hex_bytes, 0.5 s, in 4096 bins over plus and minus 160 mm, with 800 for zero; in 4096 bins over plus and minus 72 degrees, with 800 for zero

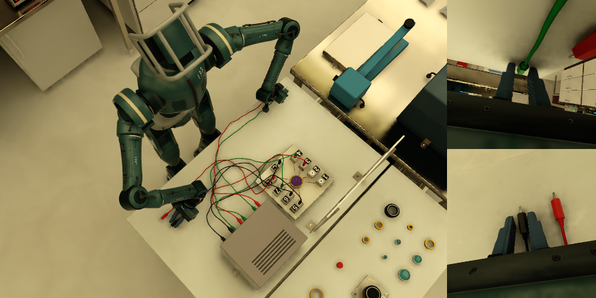R -223 1768 354, -53 67 -52, -70 0 71, 20. L 285 1768 1006, 54 67 51, -70 2 72, 20. Base. Camera 1783, -1 93 37, 100 1 0

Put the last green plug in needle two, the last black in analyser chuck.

7FB8018027FB8007FAFFC8008008008007FB7FFFFE800800800
